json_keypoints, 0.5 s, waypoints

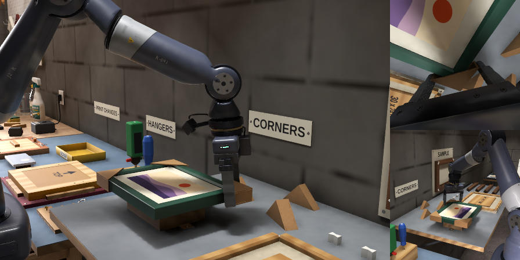R 510 -319 1040, 9 -7 -99, 71 71 1, 94. Base. Camera -21 -953 1323, 56 81 -19, 82 -57 0
{"arm": {"points": [499.9, -310.8, 1159.2, 469.8, -359.3, 1039.1, 550.6, -278.5, 1040.6]}, "base": [0.0, 0.0, 0.000]}

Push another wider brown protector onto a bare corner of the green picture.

{"arm": {"points": [487.3, -297.0, 1158.4, 458.3, -345.4, 1038.7, 536.2, -265.9, 1039.5]}, "base": [-0.1, -0.1, 0.000]}
